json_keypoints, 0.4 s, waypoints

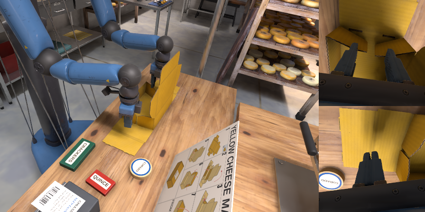R 521 -187 79, -1 3 -100, -25 97 3, 3. L 534 114 81, 0 0 -100, 100 -4 0, 53. Base. Camera 769 -690 643, -20 75 -63, 93 36 13
{"right": {"points": [522.5, -191.4, 199.4, 524.0, -198.3, 79.1, 518.4, -176.5, 79.8]}, "left": {"points": [533.3, 114.1, 201.2, 569.9, 113.0, 81.3, 497.5, 115.9, 81.0]}, "base": [0.0, 0.0, 0.000]}

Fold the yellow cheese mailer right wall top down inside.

{"right": {"points": [516.2, -267.9, 159.9, 516.8, -277.9, 39.9, 516.7, -257.6, 39.9]}, "left": {"points": [533.8, 113.9, 190.4, 569.2, 112.5, 70.2, 497.2, 115.4, 70.6]}}
